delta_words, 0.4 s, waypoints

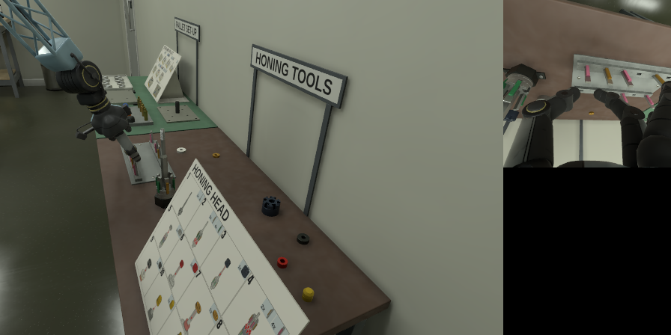R -350 471 903, 32 91 28, -56 -6 82, 24, tips 0 -25 176, 30 125 157, 0 22 178, -30 125 157. Camera 580, 4 48 88, 100 -9 0

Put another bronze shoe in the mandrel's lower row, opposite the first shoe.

R left 24 down 13 away 46 tipaway 1 cw 6 tipright 2 close 1t500500500i500500500m500500500r500500501
